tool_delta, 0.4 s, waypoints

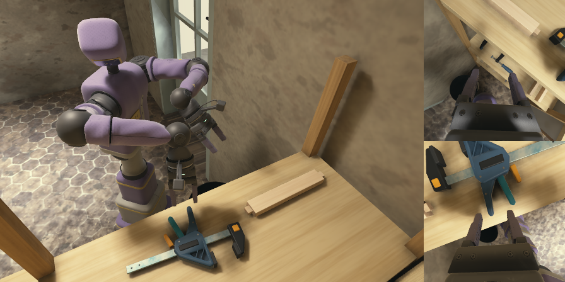R -57 591 398, 8 91 -40, -98 0 -20, 45. L 33 573 596, 64 69 -34, -47 -1 -88, 54. Camera 1809, 2 69 73, 100 -3 0

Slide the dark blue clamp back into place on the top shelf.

R464530459499500500523 L500500500
